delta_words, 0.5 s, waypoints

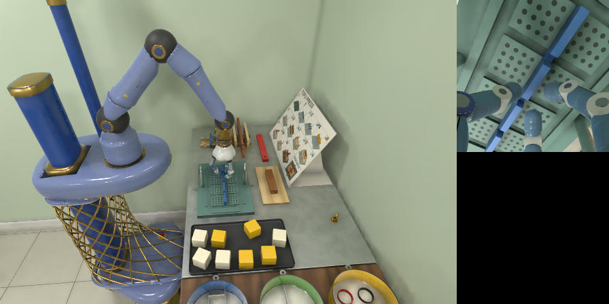R -36 748 845, -4 100 -2, 100 5 8, 24, tips 0 -20 146, 17 10 147, -17 10 146. Base. Camera 817, -1 60 80, 100 2 0

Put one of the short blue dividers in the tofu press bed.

R left 36 up 14 away 180 tipaway 0 close 1t500500500i499500499m500500500 B500500500
